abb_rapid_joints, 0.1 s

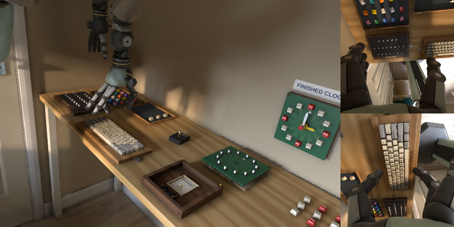R joints 104 17 -115 114 -66 4 -4, 428 -50 965, 0 0 -100, -99 -16 0, 65, tips 0 -42 145, 23 102 129, 0 41 146, -23 103 129. L joints -36 138 27 117 -55 24 -120, 476 321 1082, 0 0 -100, 0 -100 0, 126, tips 0 76 145, 23 -74 147, 0 -74 147, -23 -74 147. Torso joints 808. Base. Camera 103 -835 1317, 53 76 -39, 84 -53 12
T_ROB_R: MoveAbsJ [103.8,16.6,-115.3,114.0,-65.5,3.7,-4.2], vmax, fine, tool0;
T_ROB_R: g_MoveTo 64.6;
T_ROB_R: Set_thumb [0.0,-41.8,144.7];
T_ROB_R: Set_index [23.0,102.2,129.3];
T_ROB_R: Set_middle [0.0,40.5,146.4];
T_ROB_R: Set_ring [-23.0,103.0,128.6];
T_ROB_L: MoveAbsJ [-36.3,137.5,27.0,116.8,-55.4,23.8,-119.6], vmax, fine, tool0;
T_ROB_L: g_MoveTo 126.1;
T_ROB_L: Set_thumb [0.0,75.7,144.9];
T_ROB_L: Set_index [23.0,-74.1,146.5];
T_ROB_L: Set_middle [0.0,-74.1,146.5];
T_ROB_L: Set_ring [-23.0,-74.1,146.5];
Set_torso [808.4];
Set_base [0.0,0.0,0.0];

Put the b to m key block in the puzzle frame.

T_ROB_R: MoveAbsJ [105.7,18.4,-114.4,115.3,-66.6,5.1,-4.6], vmax, fine, tool0;
T_ROB_R: g_MoveTo 65.0;
T_ROB_R: Set_thumb [0.0,-42.3,144.7];
T_ROB_R: Set_index [23.0,101.8,129.7];
T_ROB_R: Set_middle [0.0,41.0,146.4];
T_ROB_R: Set_ring [-23.0,102.2,129.2];
T_ROB_L: MoveAbsJ [-36.4,137.6,26.9,116.7,-55.4,23.8,-119.6], vmax, fine, tool0;
Set_base [0.1,0.0,0.0];
